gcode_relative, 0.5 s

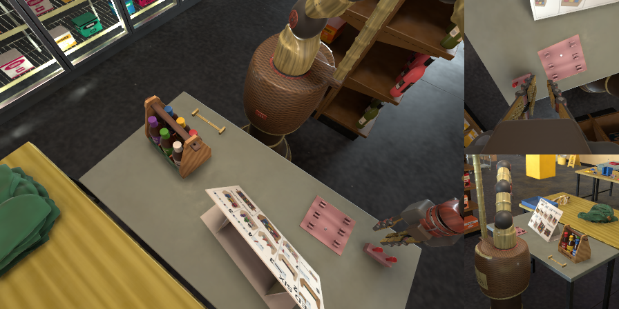R 443 575 184, 3 3 -100, -34 -94 -4, 26. Base. Camera 795 222 812, -39 -22 -89, -60 79 6

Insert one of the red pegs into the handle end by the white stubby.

G91 G1 X-10.1 Y113.0 Z-53.6 A-1.2 B2.4 C-12.3 S25.8
